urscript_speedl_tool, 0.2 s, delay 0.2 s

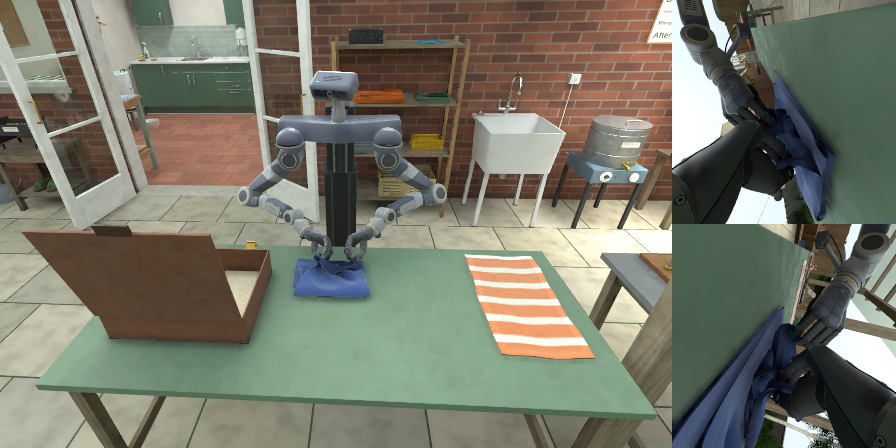R -74 885 1174, 4 46 -89, 100 -6 1, 7, tips 16 37 124, 21 59 125, 4 59 125, -13 59 122, -28 61 109. L 62 888 1178, -11 47 -88, 99 0 -12, 4, tips 15 -38 123, 21 -58 125, 4 -58 125, -13 -58 122, -28 -60 109. Base. Camera 1744, -1 52 85, 100 2 0

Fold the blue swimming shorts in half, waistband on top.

speedl(in_tool([0.006, -0.016, -0.007, 0.00, 0.00, 0.00]), a=5) # right
rq_move(193) # right
set_thumb([0.000, 0.000, 0.000]) # right
set_index([0.001, 0.013, -0.001]) # right
set_middle([0.000, 0.011, 0.000]) # right
set_ring([0.001, 0.017, -0.001]) # right
set_little([0.001, 0.014, 0.000]) # right
speedl(in_tool([0.007, 0.013, -0.006, 0.00, 0.00, 0.00]), a=5) # left
rq_move(201) # left
set_thumb([-0.001, 0.006, -0.001]) # left
set_index([0.001, -0.011, 0.002]) # left
set_middle([0.001, -0.012, 0.000]) # left
set_ring([0.000, -0.012, 0.000]) # left
set_little([0.000, -0.012, 0.000]) # left
set_base([0.000, 0.000, 0.00])
